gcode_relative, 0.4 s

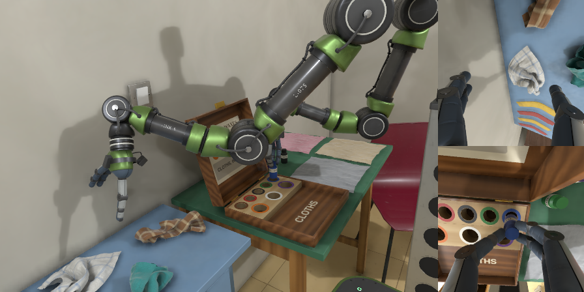R 423 91 885, 0 0 -100, 29 -96 0, 13, tips 0 -16 145, 12 15 147, -12 14 146. L 532 686 973, 33 34 -88, -94 6 -33, 126, tips 0 75 145, 12 -74 147, -12 -74 147. Base. Camera -220 948 1357, 69 -63 -34, -70 -71 -10

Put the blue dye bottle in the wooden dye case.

T1 G91 G1 X1.3 Y1.2 Z-3.3 A-1.3 B-1.2 C0.0 S0.2
